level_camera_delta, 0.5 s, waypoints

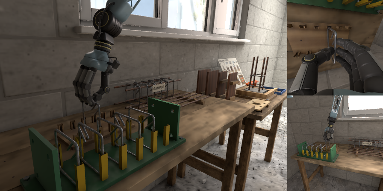R -188 196 688, -21 95 -22, -67 -30 -68, 1, tips 0 -13 176, 30 11 178, 0 11 178, -30 12 178. Camera 318, 0 25 97, 100 -2 0

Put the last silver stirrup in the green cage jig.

R500429500500500500499t500510495i500494498m500494498r500494498
